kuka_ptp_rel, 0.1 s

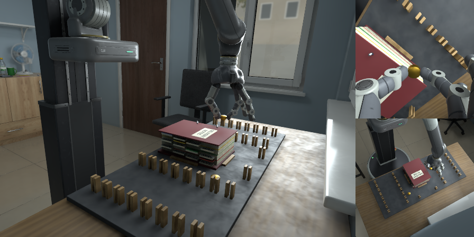R joints -17 44 8 109 -21 32 -13, 528 206 140, 0 0 -100, 77 64 0, 19, tips 0 -24 176, 30 96 176, 0 19 178, -30 95 176. Torso joints 887. Base. Camera 827 -574 342, -52 81 -27, 84 55 4

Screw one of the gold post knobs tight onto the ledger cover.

PTP_REL {A1 1.83, A2 -0.18, A3 2.22, A4 1.12, A5 -3.19, A6 -0.16, A7 -7.62}
GRIP(4.5)
